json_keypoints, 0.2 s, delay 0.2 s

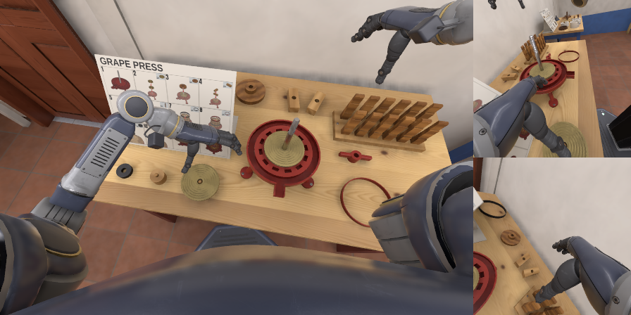R 471 -343 353, 17 4 -98, 96 21 18, 96, tips 15 -12 123, 21 106 124, 4 106 125, -13 107 122, -28 104 102. L 323 39 160, -41 -15 -90, -27 96 -4, 96, tips 15 31 111, 21 -124 112, 4 -125 113, -13 -125 109, -30 -121 89. Base. Head -5 65. Camera 93 -6 682, 42 -4 -91, -9 -100 0
{"right": {"points": [449.9, -347.0, 470.7, 414.8, -354.6, 342.3, 526.4, -330.6, 362.8], "thumb": [15.0, -12.0, 123.1], "index": [21.1, 105.7, 124.2], "middle": [4.0, 106.3, 125.3], "ring": [-12.5, 106.7, 121.6], "little": [-28.1, 104.4, 102.2]}, "left": {"points": [372.9, 56.8, 268.1, 307.9, 94.7, 158.1, 338.7, -17.0, 162.5], "thumb": [14.9, 31.2, 111.2], "index": [21.4, -124.1, 111.8], "middle": [4.0, -125.0, 112.7], "ring": [-12.9, -125.1, 109.3], "little": [-29.5, -120.6, 88.8]}, "base": [0.0, 0.0, 0.000], "head": [-0.089, 1.135]}

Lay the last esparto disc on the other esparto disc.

{"right": {"points": [450.0, -347.1, 470.7, 414.9, -354.7, 342.3, 526.6, -330.8, 362.8]}, "left": {"points": [361.5, 104.0, 193.8, 297.3, 142.8, 83.6, 328.3, 31.0, 87.3], "thumb": [15.0, 30.3, 112.0], "index": [21.2, -124.0, 112.5], "middle": [4.0, -125.0, 112.6], "ring": [-12.8, -124.5, 109.3], "little": [-29.4, -120.7, 88.7]}, "base": [-0.1, 0.0, 0.000]}
